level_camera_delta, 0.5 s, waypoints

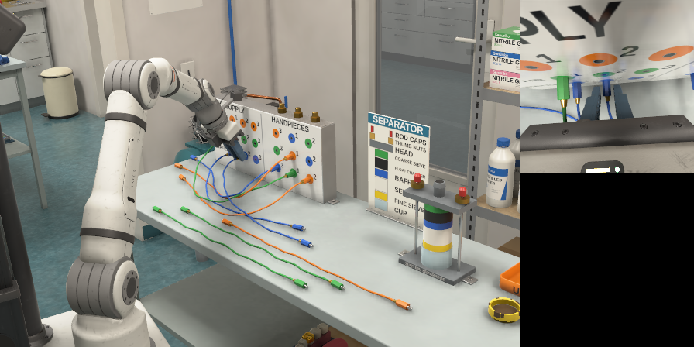R -98 657 1792, 39 86 33, 65 0 -76, 19. Base. Camera 722, -2 37 93, 100 6 0

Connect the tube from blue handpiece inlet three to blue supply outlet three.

R460470470500500500511 B500500500
